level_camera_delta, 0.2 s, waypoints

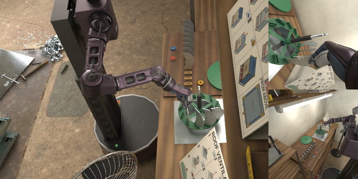R 27 1144 792, 11 85 -51, 99 -11 3, 0, tips 13 32 104, 14 42 105, 6 37 54, -8 35 49, -18 35 44. Base. Camera 1356, -14 77 62, 98 18 0

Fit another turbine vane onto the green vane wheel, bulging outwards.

R501507499502500501500t500507498i501493498m500500500r500500500l500500500
